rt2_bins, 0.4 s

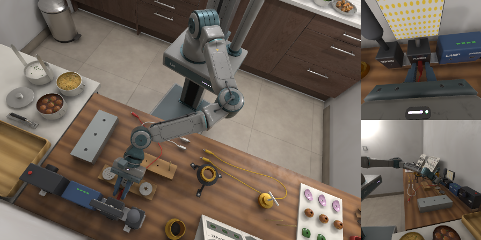R 794 101 58, 81 15 -57, 18 -98 -1, 22. Base. Camera 842 255 881, -46 -14 -88, -51 85 14

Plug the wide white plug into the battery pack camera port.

0 107 125 168 128 128 130 204 128 128 128
